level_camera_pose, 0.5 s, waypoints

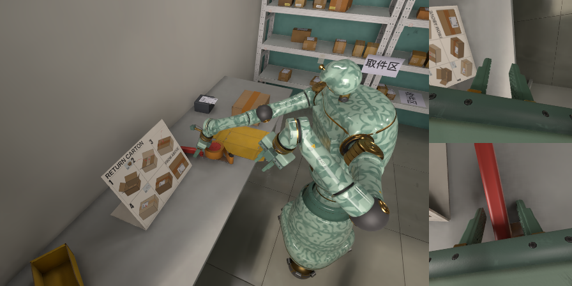R -100 943 1075, -42 90 8, 18 0 98, 50. L 167 622 647, -35 89 28, 60 44 -67, 30. Base. Camera 1725, 0 63 77, 100 0 0
R475736519458590508518500598050 L542655412465589528560544433030 B500500500

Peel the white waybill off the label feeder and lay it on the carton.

R484720522460591511515494599050
